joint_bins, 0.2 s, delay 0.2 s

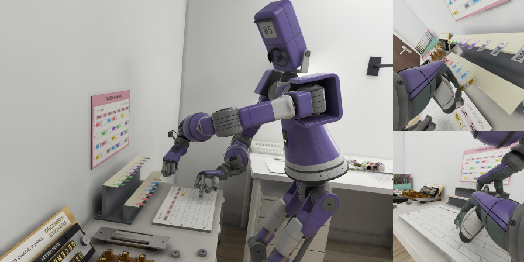R joints 43 21 -79 101 -45 -43 110, 403 135 39, 35 60 -72, 87 9 49, 0, tips 21 44 80, 18 48 125, 6 43 74, -10 40 66. L joints 94 11 -100 78 47 -102 133, 537 74 80, 3 5 -100, -46 -88 -6, 1, tips 17 -34 106, 19 -56 108, 7 -44 69, -10 -41 61. Torso joints 476. Base. Camera 520 1203 519, -7 -98 -21, -100 6 8

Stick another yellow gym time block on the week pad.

128 128 128 128 128 128 128 0 128 128 128 128 128 128 128 128 128 128 128 128 134 166 106 171 96 164 101 0 128 128 128 129 129 128 128 128 128 128 128 128 128 128 128 128
